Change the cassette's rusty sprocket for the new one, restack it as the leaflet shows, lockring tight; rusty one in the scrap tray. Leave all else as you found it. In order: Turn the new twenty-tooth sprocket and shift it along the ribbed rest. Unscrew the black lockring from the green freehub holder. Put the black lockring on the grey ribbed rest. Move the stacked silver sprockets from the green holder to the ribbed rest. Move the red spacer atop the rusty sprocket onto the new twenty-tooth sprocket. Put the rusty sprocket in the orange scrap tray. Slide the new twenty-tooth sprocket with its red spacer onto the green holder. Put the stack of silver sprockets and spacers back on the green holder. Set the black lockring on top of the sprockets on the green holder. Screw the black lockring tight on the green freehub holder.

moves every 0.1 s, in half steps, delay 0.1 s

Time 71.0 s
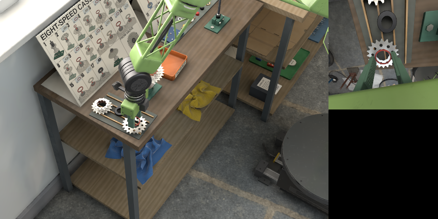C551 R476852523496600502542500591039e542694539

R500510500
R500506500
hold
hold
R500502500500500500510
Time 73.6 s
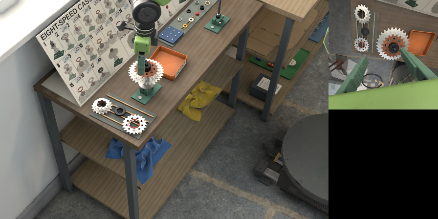C551 R485810559495600500512501599088e564661566

R504560518
R502562508500498500500
R501546502
R500528500
R499512498
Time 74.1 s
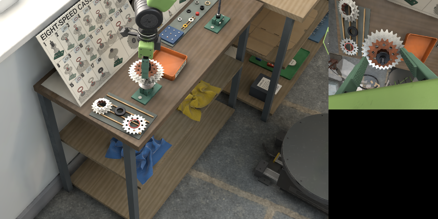C551 R486824563496600500508500600088e557668567

hold
hold
R500500500500500500490
hold
hold
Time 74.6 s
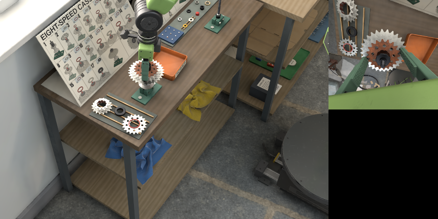C551 R485825562496600500508500600083e556668567

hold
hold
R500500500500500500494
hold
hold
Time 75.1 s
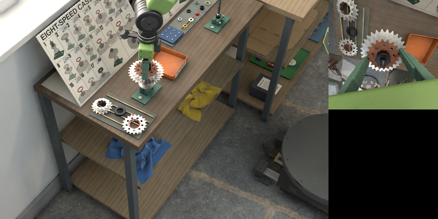C551 R485825562496600500508500600082e556668567

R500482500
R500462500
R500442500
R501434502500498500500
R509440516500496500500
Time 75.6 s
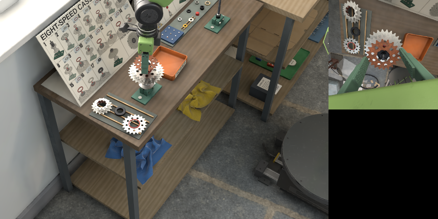C551 R485816562495600500508500600083e561664567

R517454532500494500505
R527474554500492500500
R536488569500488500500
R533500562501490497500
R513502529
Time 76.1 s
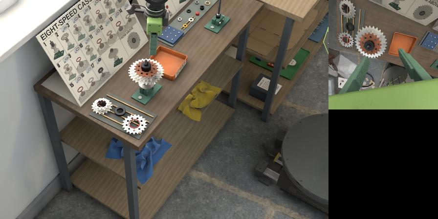C551 R492807576495600500500500600078e569656575

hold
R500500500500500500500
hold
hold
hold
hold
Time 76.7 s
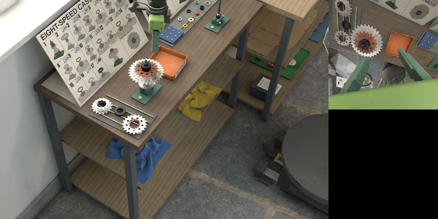C551 R493807577496600500499500600078e570655577

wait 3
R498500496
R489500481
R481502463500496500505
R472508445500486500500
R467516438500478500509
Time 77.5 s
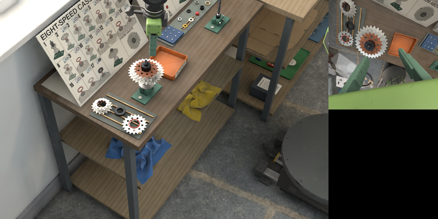C551 R489808570496600500494500600083e567657572

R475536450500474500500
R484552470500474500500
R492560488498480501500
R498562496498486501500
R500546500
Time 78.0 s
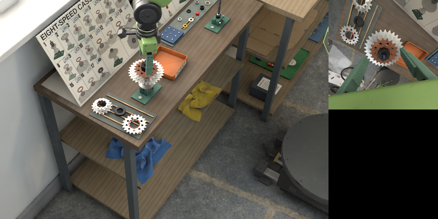C551 R485822562496600499474500597087e558667568

R500526500501498502503
hold
R500502500
hold
R500502500500500500488
hold
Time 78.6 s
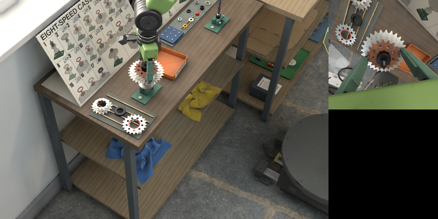C551 R485825562495600499473500596090e556668567

hold
hold
hold
R499500498500500500494
hold
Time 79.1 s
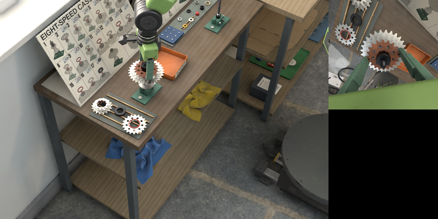C551 R485825562495600499473500596082e556669568

hold
R500482500
R500460500
R502440499
R501434502
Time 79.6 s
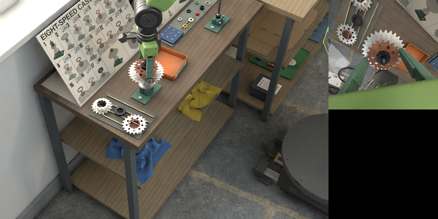C551 R485819562495600499473500596082e561664568

R509442514499502498500
R517454532
R527472554500502500500
R535486570
R539504575500502500500
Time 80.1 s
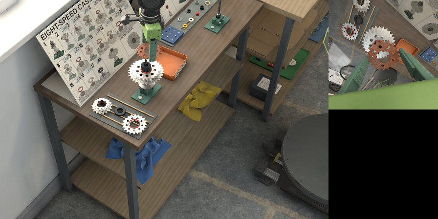C551 R489807569496600499474500597082e568657572

R538518573
R534530564500502500500
R529542557502504499500
R524558548
R521570541500502500500
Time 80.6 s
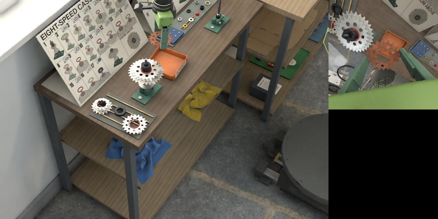C551 R498813588495600499477500597082e569656584

R515580533500502500500
R513584523500502500500
R509588514500502500500
R504584509
R502566504
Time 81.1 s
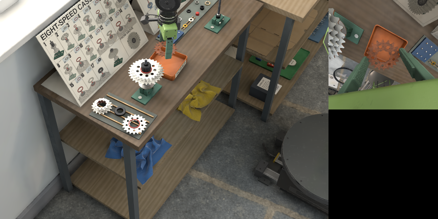C551 R503838596496600499479500598082e554672591

R500544500
R502520499
R500506500
hold
hold
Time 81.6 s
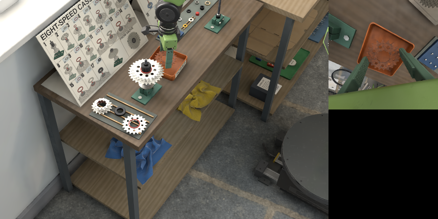C551 R503846596496600499479500598082e550676592

R500520500
R501538502500502500500
R501542502
R502530499
R500516500
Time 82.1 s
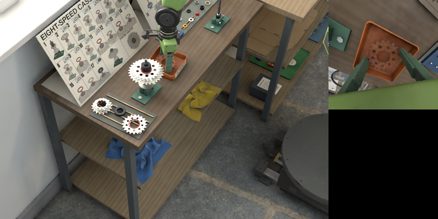C551 R503853597496600499480500598082e546682592

R500506500
hold
hold
R500500500500500500510
R500500500500500500505
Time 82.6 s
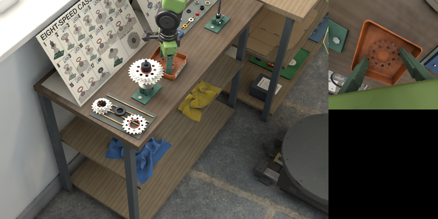C551 R503855596496600499480500598082e545683592

hold
hold
hold
hold
R500474500
R500446500
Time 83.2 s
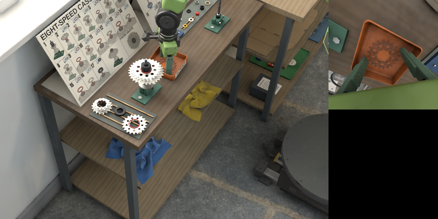C551 R503854596496600499480500598087e547681592

R501414497
R497394495500504500500
R493386485500510500500
R491392476500514500500
R485406463499516498500
